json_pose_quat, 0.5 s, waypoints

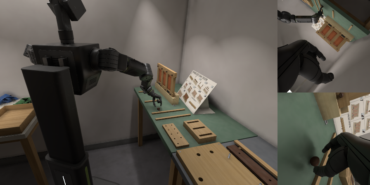R 544 -397 40, -40 -25 -88, 53 -85 0, 25, tips 12 14 104, 12 65 106, 5 37 62, -8 34 56, -18 33 50. L 631 338 336, 94 -33 -1, 33 93 18, 22, tips 12 -16 104, 13 -63 105, 6 -36 62, -8 -34 55, -17 -32 50. Base. Camera -575 -554 640, 88 26 -39, 28 -96 0
{"right": {"position": [0.544, -0.397, 0.040], "rotation": [0.069, 0.933, 0.265, -0.234], "gripper": 0.025, "thumb": [0.012, 0.014, 0.104], "index": [0.012, 0.065, 0.106], "middle": [0.005, 0.037, 0.062], "ring": [-0.008, 0.034, 0.056], "little": [-0.018, 0.033, 0.050]}, "left": {"position": [0.631, 0.338, 0.336], "rotation": [0.702, 0.182, 0.686, -0.057], "gripper": 0.022, "thumb": [0.012, -0.016, 0.104], "index": [0.013, -0.063, 0.105], "middle": [0.006, -0.036, 0.062], "ring": [-0.008, -0.034, 0.055], "little": [-0.017, -0.032, 0.050]}, "base": [0.000, 0.000, 0.000]}

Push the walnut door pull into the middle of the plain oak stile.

{"right": {"position": [0.534, -0.404, 0.018], "gripper": 0.024}, "left": {"rotation": [0.702, 0.182, 0.687, -0.057], "thumb": [0.013, -0.015, 0.104], "index": [0.012, -0.064, 0.105]}}
